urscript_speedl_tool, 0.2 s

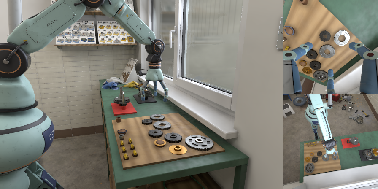R 61 253 901, -1 100 1, 92 0 39, 107, tips 0 -62 146, 53 31 147, -54 30 147. Base. Camera 403, 0 26 97, 100 2 0

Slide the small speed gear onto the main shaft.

speedl(in_tool([-0.192, 0.044, 0.174, -0.02, -0.01, 0.27]), a=5)
rq_move(63)
set_thumb([0.000, 0.000, 0.000])
set_index([0.000, 0.000, 0.000])
set_middle([0.000, 0.000, 0.000])
set_base([0.000, 0.000, 0.00])
